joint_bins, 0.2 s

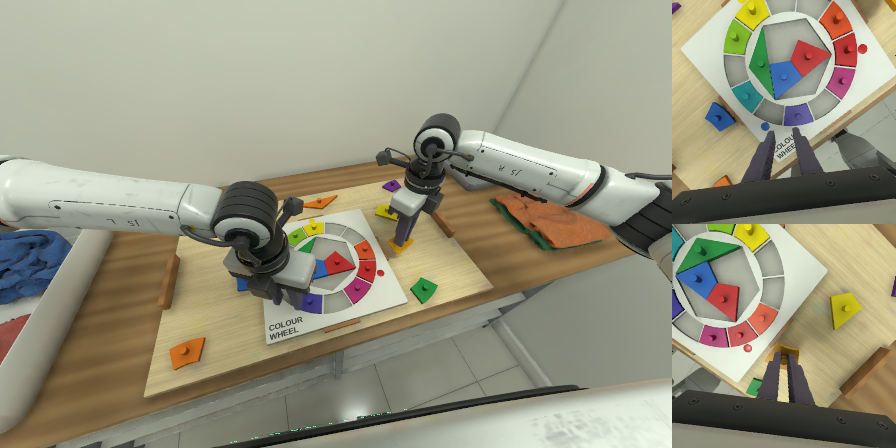R joints 74 46 -75 101 -100 96 15, 466 -220 87, 0 0 -100, 63 -78 0, 13. L joints 96 25 -104 120 -93 77 -108, 349 58 81, 4 -2 -100, -38 -93 0, 32. Torso joints 355. Base. Camera 148 -11 522, 66 -9 -74, -14 -99 0

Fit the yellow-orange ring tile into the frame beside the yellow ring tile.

134 111 124 112 128 129 64 0 131 144 124 147 119 128 177 64 127 128 128 128
